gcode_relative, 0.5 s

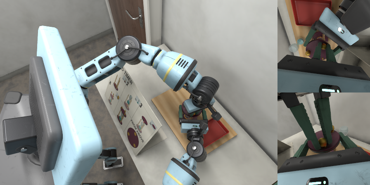R 613 187 133, 16 98 -14, 99 -17 -1, 95. L 609 152 164, -1 0 -100, -97 -24 1, 16. Base. Camera 402 -124 886, -4 50 -86, 99 -9 -10

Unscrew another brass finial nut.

T1 G91 G1 X0.0 Y0.0 Z0.0 A0.0 B0.0 C0.0 S84.0
T2 G91 G1 X0.7 Y0.4 Z0.1 A0.1 B-0.3 C17.3 S6.5
